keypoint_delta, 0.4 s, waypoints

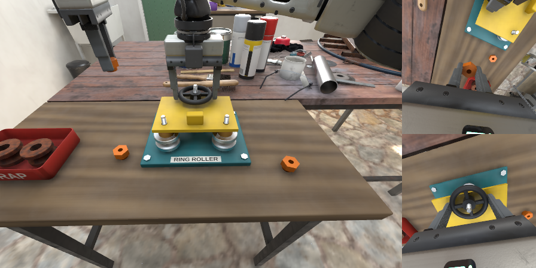R -14 201 358, 0 100 0, 100 0 2, 83. L -193 124 355, 0 100 0, 19 0 -98, 29. Base. Head 0 43. Camera 1100, 0 68 73, 100 0 0

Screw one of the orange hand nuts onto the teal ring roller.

R500500500485500500515500501 L500500500495500528505500472 B500500500
